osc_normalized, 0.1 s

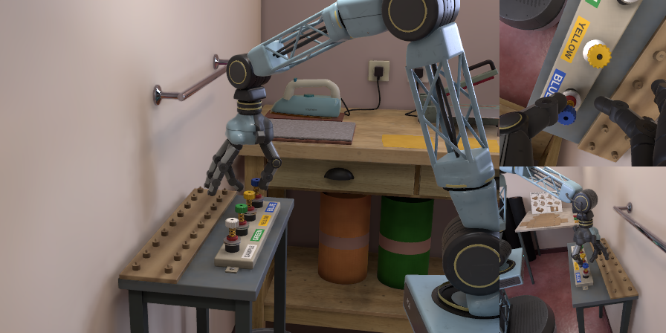R 522 -333 83, -1 0 -100, 97 24 -1, 37, tips 0 -34 177, 30 100 174, 0 26 177, -30 98 175. Camera 495 1294 607, 2 -96 -28, -100 -2 0

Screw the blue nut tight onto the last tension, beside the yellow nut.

[0.051, -0.015, 0.000, -0.001, 0.003, 0.031, 0.60, 0.000, 0.011, -0.003, 0.000, 0.000, 0.000, 0.000, 0.000, 0.000, 0.000, 0.000, 0.000]
